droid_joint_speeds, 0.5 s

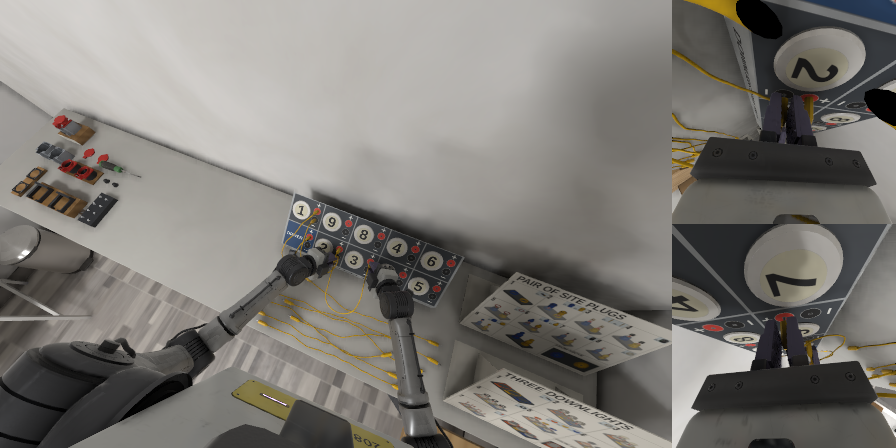R joints -11 7 -24 100 15 -41 -79, 395 -53 115, 60 44 -67, -76 4 -65, 11. L joints -12 15 -24 99 29 -37 -88, 377 100 92, 55 -49 -67, 76 -3 64, 11. Torso joints 590. Base. Head 20 69. Camera 212 19 913, 34 12 -93, 34 -94 0

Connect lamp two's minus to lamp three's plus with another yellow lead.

[0.04, -0.02, 0.00, -0.08, -0.02, 0.03, 0.00, 1.00, 0.05, -0.02, -0.01, -0.09, -0.01, 0.02, 0.00, 1.00, -0.002, 0.000, 0.000, 0.000, 0.00, 0.00]
